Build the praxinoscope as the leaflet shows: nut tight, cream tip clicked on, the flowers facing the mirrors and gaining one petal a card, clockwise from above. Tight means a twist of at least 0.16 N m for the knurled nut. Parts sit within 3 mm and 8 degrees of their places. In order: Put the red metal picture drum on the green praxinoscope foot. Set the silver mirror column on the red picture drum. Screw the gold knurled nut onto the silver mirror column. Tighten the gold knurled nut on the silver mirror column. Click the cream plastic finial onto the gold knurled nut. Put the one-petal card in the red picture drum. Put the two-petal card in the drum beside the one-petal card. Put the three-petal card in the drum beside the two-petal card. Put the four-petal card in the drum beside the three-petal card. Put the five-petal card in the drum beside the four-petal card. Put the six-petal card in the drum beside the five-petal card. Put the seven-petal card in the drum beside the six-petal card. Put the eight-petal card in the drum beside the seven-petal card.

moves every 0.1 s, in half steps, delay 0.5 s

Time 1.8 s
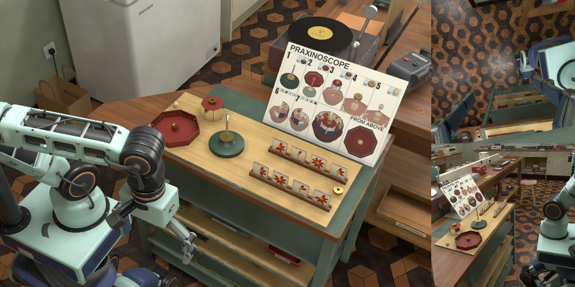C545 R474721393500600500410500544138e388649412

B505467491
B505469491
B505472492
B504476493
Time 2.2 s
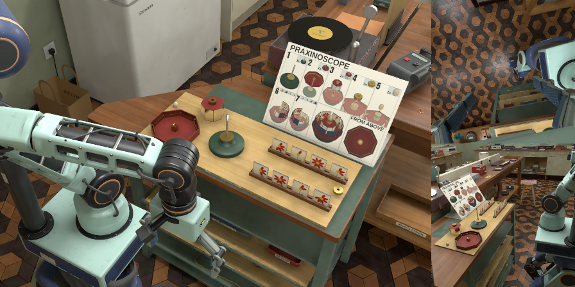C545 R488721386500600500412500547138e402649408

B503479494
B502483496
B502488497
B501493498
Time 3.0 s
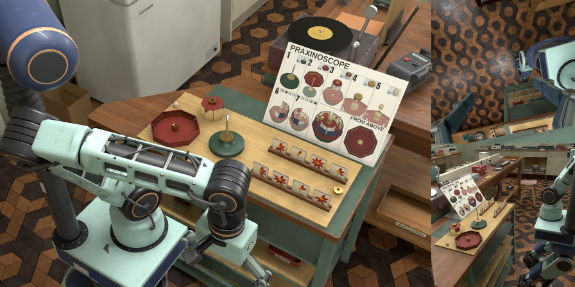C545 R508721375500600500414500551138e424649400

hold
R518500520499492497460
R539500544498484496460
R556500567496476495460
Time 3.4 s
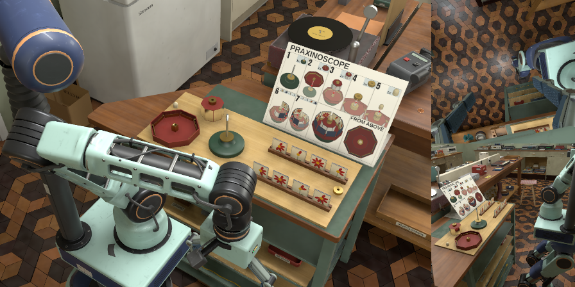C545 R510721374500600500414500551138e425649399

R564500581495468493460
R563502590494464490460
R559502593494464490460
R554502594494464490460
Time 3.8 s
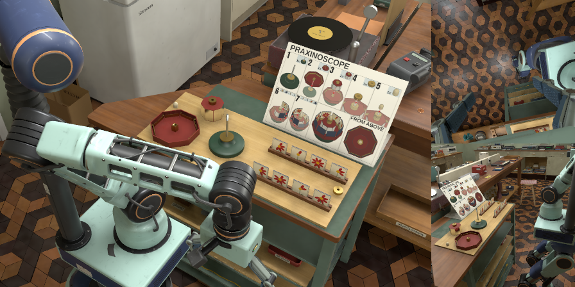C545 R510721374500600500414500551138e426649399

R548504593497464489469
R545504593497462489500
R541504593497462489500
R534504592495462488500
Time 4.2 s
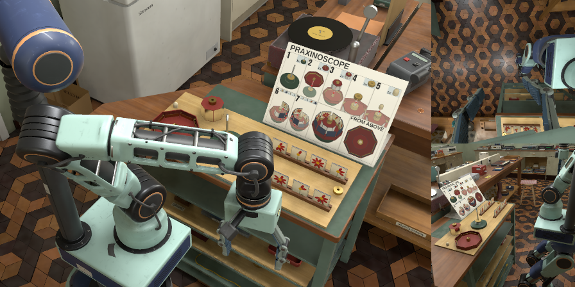C545 R522721390505600497406506532099e432647399

R528506591494464490500
R524506590496464491500
R522506589496462491500
R518506589497462489500
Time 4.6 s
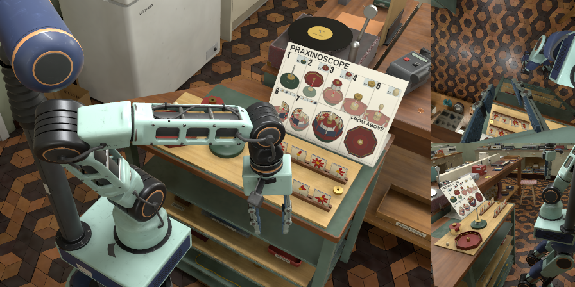C545 R534722412514599495401514502046e438644400

R514508591497462489500
R509508588496464491500
R506508589494464490500
R500510591494464490500
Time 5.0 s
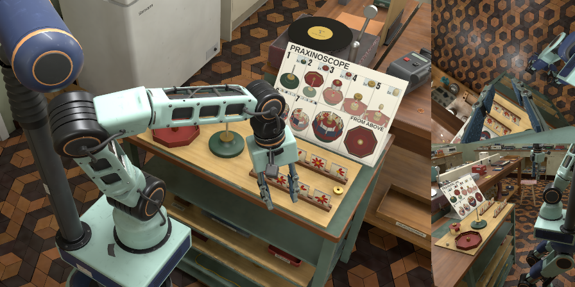C545 R541723432522597495406520474046e445642402

R496510590496462491500e524494514
R493512591496462491500
R491512587496464491500
R485512589496464491500
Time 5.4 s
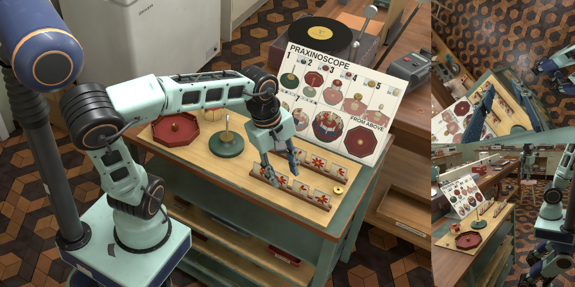C545 R544724452530595499418525448046e450641406

R480512590496462491500
R476514588496462491500
R471516590496462491500
R467516588496464491500
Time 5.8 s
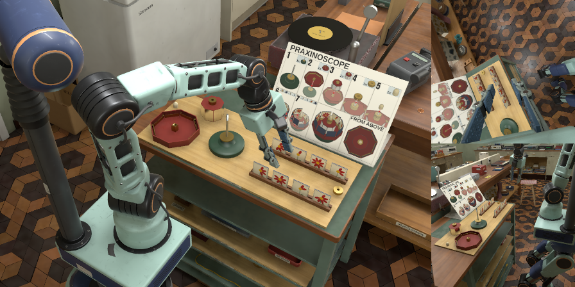C545 R543727472536593504438527427046e455639411

R463518587496464491500
R459520587496462491500
R453520584496462491500
R449520584496462491500
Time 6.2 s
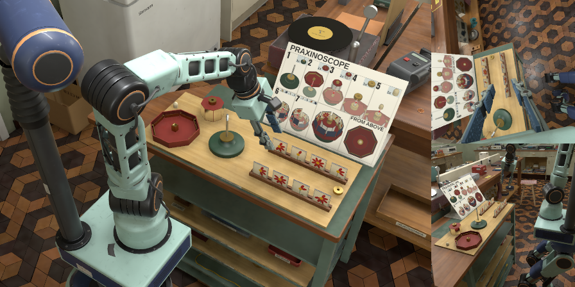C545 R539730491540591511462527412046e458637419

R445522582496464491500
R440524579496464491500
R434526577496462491500
R430530577495462493500
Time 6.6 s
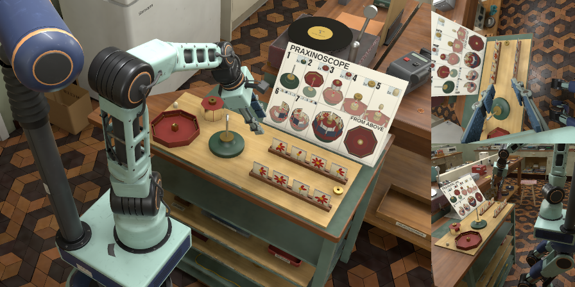C545 R531734510543588518490525404046e460636428

R427532573495464493500
R423534569496464491500
R418538566496462491500
R418540561495464493500
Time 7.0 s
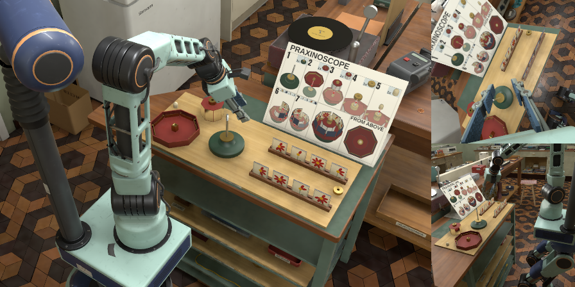C545 R519739528543586527518521404046e459636438

R416544557495464493500
R414550552495466493500
R415556547495468493500e465520556
R419564540497470494500
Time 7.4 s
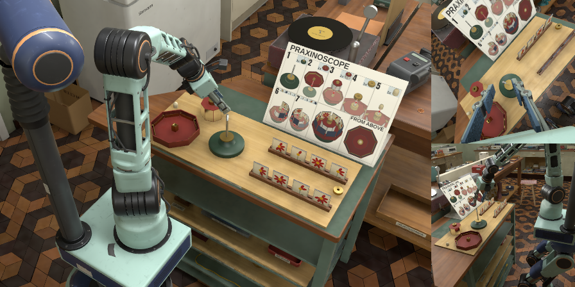C545 R503746544540585535545515412046e457637449

R422570535497472494500
R433580528499476495500
R445588523499480495500
R464582514499486497500
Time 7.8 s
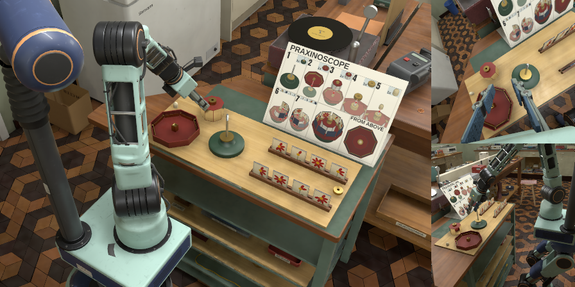C545 R485755556536584541567507426046e453640461

R483564506500492500500
R495536501
R500514500
hold
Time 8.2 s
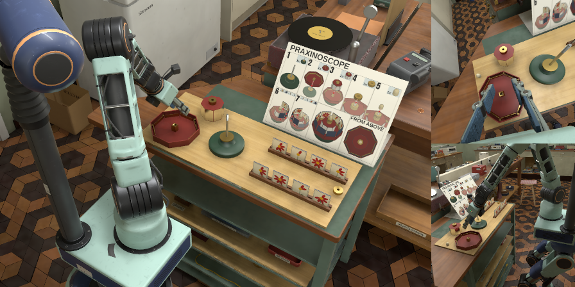C545 R468771564531584545581502441046e442646474

R500500500
hold
hold
R509512501
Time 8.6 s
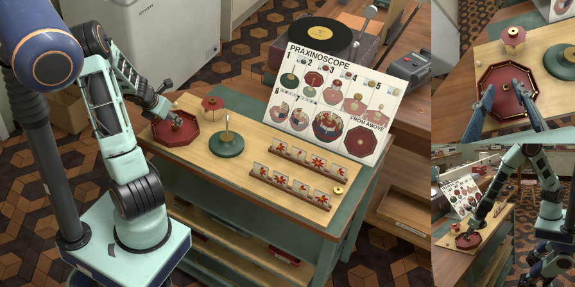C545 R463785565529584546585500447046e428655483

R515526502499500497500
R508532502
R502528501
R500516500
hold
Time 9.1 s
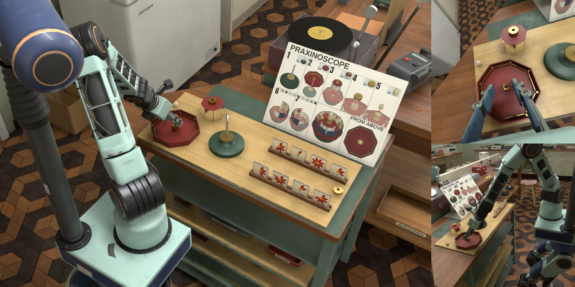C545 R463785565529584547585500447046e427656483

R500500500
R500500500500498500460
R500500500500498500460
R500500500500500500460
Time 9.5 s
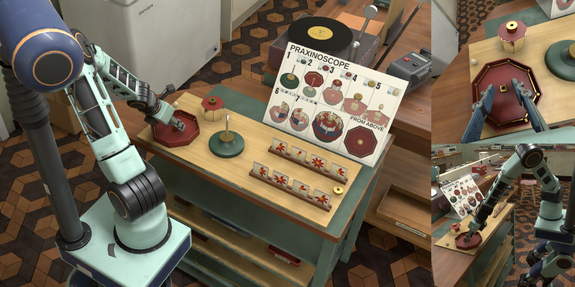C545 R465791565530584546585499447046e415664486

R501500498500500500460
hold
hold
hold
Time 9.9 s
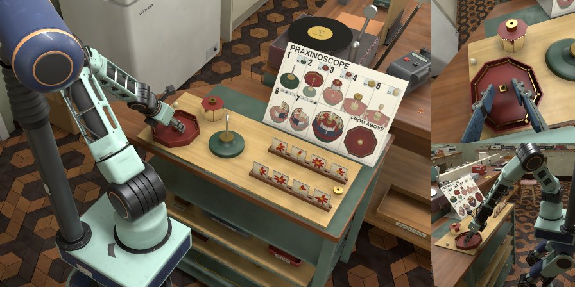C545 R465792566530583547585499447046e413666486

hold
hold
hold
R501474498500502500500
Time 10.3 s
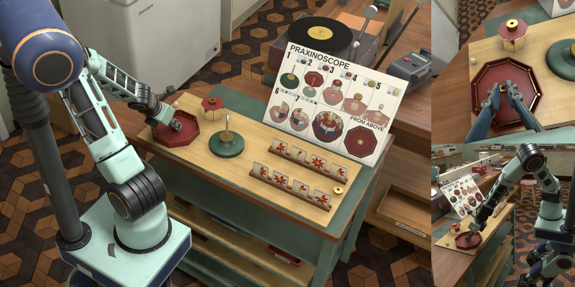C545 R465792565529583547585499448017e412666486

R504442498e633412478
R515408497500506500500e664400457
R526390495501512503500
R535392483499518502500
R550398478500524500500
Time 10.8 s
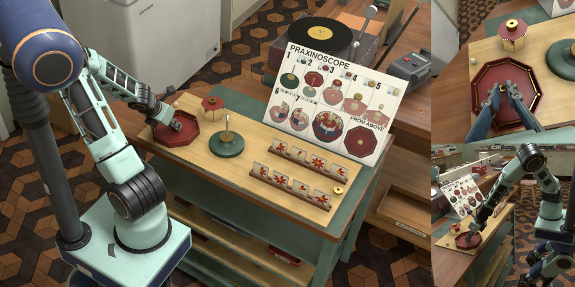C545 R465792565529583547585499448017e412666486

R564414473500532500500
R573432471500536500500
R577448471500538500500
R579462472500540500500
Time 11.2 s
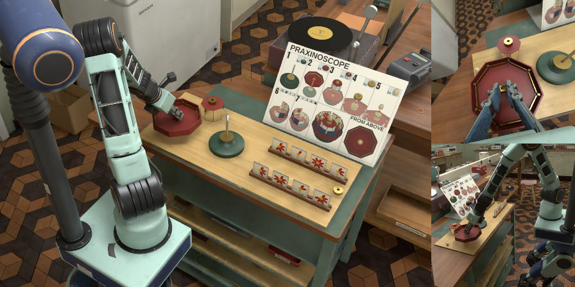C545 R467775565532583545582499443017e440648478

R577474471500540500500
R578484469501540498500
R579494467501540498500
R574502472501536498500
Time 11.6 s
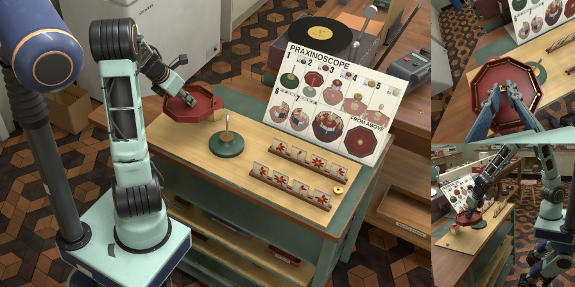C545 R480756559541583537568499427017e450642466

R556514479500528500500
R533522487500516500500
R513518494501508498500
R505508496
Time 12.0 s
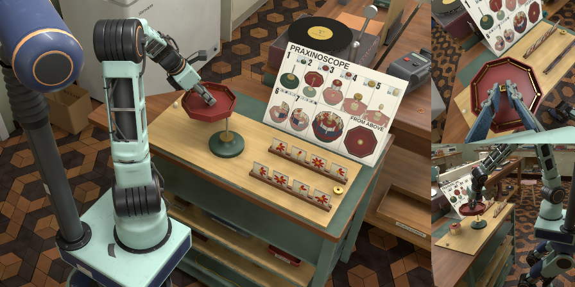C545 R497750553550583524544499410017e453641465

hold
hold
hold
R499502502498500499500
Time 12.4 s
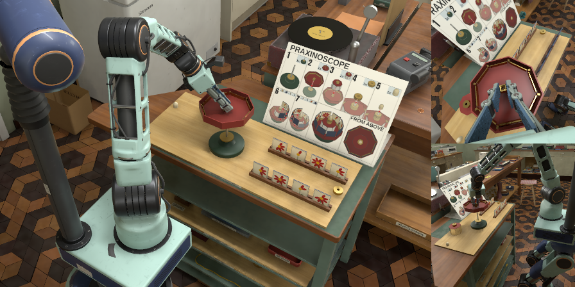C545 R509753548553584513524500403017e454643470

R498506503
R498510503
R500512500
R501508498
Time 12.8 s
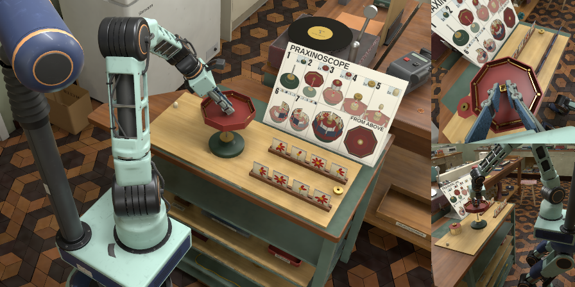C545 R510754548554583513523500403017e454644471

hold
hold
R499514502
R499530502e490510522
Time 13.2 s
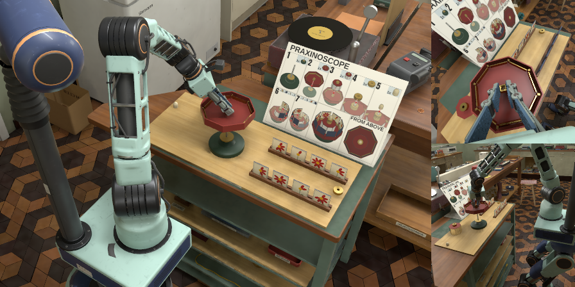C545 R510756549555583512523499403017e454644473

R500532500
R500520500
R500508500
hold
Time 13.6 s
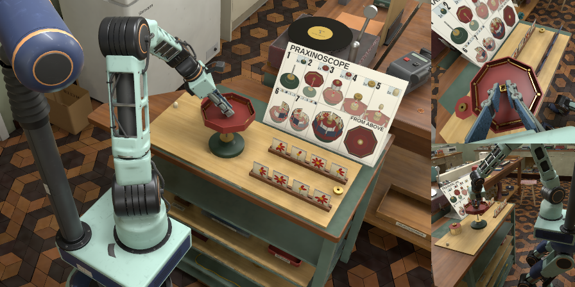C545 R510757548554583512523499403017e454645473

hold
R501502498
R499498497
hold
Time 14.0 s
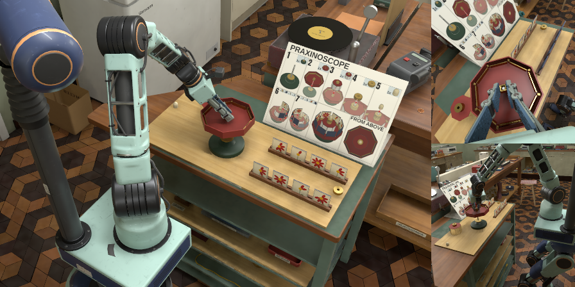C545 R510762548555583512523499403017e452646477

hold
R500502500
R500506500
hold
hold
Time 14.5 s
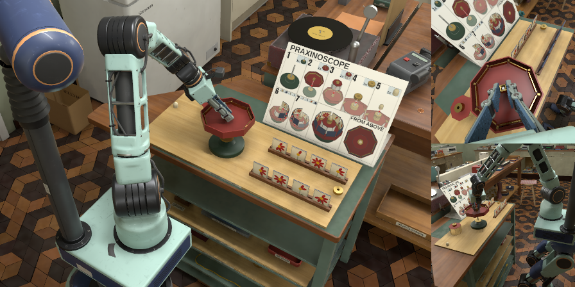C545 R510762548554583512523499403017e452646477

hold
R500524500
R499550502
R502566501
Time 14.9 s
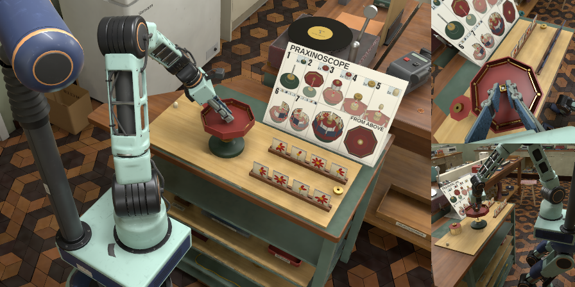C545 R510763548554583512523499403017e452647477

R500564500
R500550500
R500532500
R500514500
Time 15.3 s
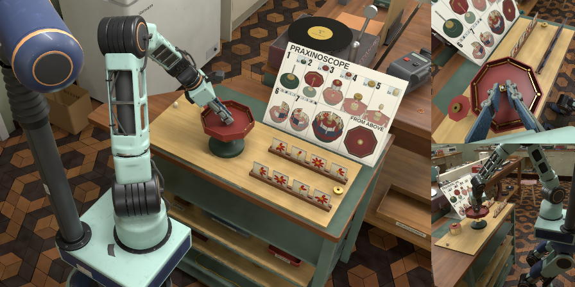C545 R510767548554583512523499403017e452647478

R500504500
hold
hold
R500500500500500500522
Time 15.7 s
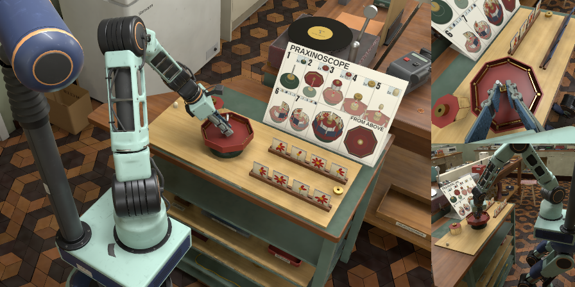C545 R510778548555583512523499403017e449653488

hold
hold
hold
hold
hold
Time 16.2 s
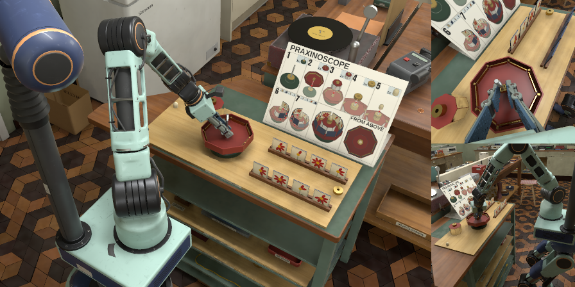C545 R510780548554583512523499403017e449654489

hold
hold
R500472500
R500442500
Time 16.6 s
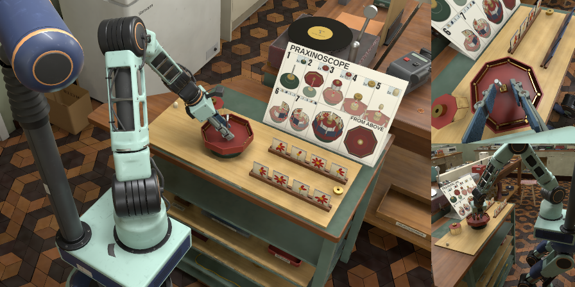C545 R510780548554583512523499403039e449654489

R501422498
R499416502500500500512
R493412519500496500500
R487416541500494500500
R478454570499490497500
R471496594499488497500e484530551
